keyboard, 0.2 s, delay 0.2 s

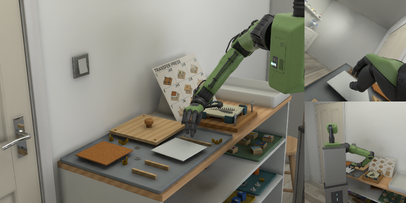R 138 691 1692, -23 79 -57, -35 -61 -71, 21, tips 15 29 125, 23 64 126, 7 65 125, -10 40 66. Base. Camera 766, -1 31 95, 100 2 0

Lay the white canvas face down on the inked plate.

> f3 w6 e1 j1 x1
